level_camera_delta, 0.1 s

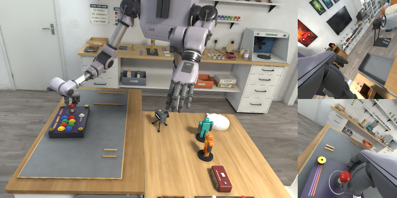R -446 744 1190, 0 100 0, 32 0 95, 28, tips 15 25 124, 22 69 125, 5 68 126, -12 41 58, -28 40 53. L 121 361 659, 0 100 0, 40 0 91, 96, tips 15 12 123, 26 -105 124, 5 -106 125, -16 -106 122, -40 -102 103. Base. Camera 1723, 3 48 87, 100 -7 0

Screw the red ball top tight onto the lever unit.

R499499501500499500486t500501500i500499500m500499500r500500501l500500500
